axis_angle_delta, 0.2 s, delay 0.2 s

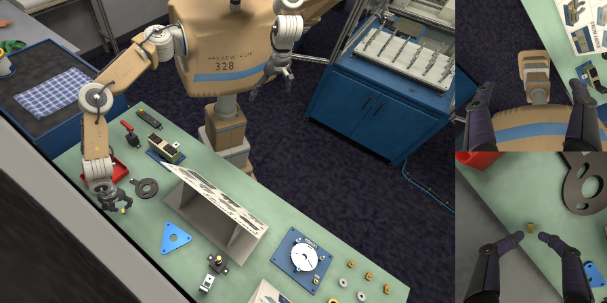R 346 -591 47, 0 0 -100, 8 100 0, 23, tips 0 -20 146, 0 19 146. L 281 38 416, 0 0 -100, 0 -100 0, 126, tips 0 75 146, 0 -74 147. Base. Camera 831 -388 1004, -51 26 -82, 38 92 6

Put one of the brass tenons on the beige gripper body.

right position: -0.1 -0.1 -2.6; rotation: -0.51 -0.86 0.06 0.1; index: 0.0 0.0 0.0
left position: 0.0 0.0 0.0; rotation: -0.78 -0.62 0.06 0.1
base: 0.0 0.0 0.0
